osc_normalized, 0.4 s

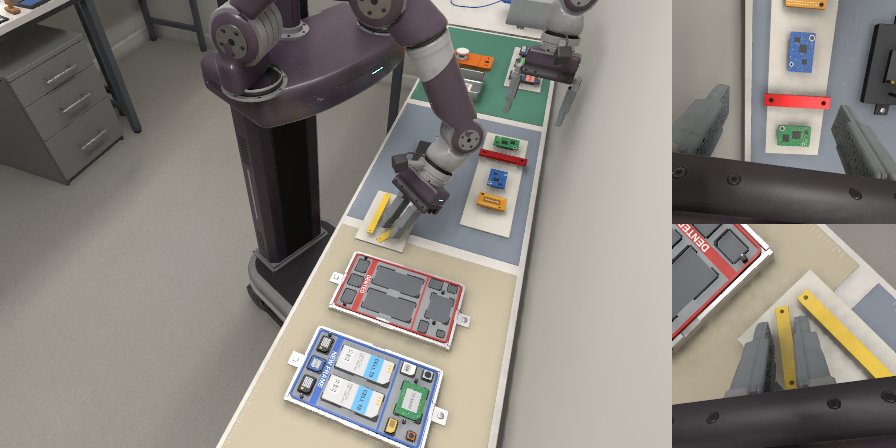R 398 -133 881, -15 -55 -82, -98 19 5, 21. L 456 220 1012, 9 -24 -97, -95 -31 -2, 94. Camera 756 -625 1550, -49 46 -74, 69 73 0

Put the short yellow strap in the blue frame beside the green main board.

[0.000, 0.000, 0.000, -0.001, 0.001, -0.007, 0.81, 0.000, 0.000, 0.000, 0.000, 0.000, 0.000, -1.00]
